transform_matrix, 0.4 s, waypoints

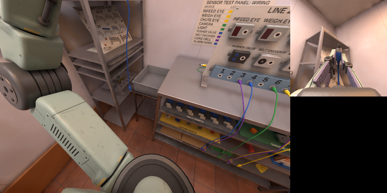R 626 157 1626, 73 29 62, 36 -93 0, 13. Base. Head 10 45. Camera 236 14 1314, 70 12 -71, 17 -99 0
matrix: -0.574 0.365 0.733 0.626 -0.222 -0.931 0.290 0.157 0.788 0.004 0.615 1.626; gripper: 0.013
base: 0.000 0.000 0.000
head: 0.173 0.785

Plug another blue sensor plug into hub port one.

matrix: -0.572 0.361 0.737 0.626 -0.219 -0.933 0.287 0.157 0.791 0.003 0.612 1.626; gripper: 0.000
head: 0.172 0.784
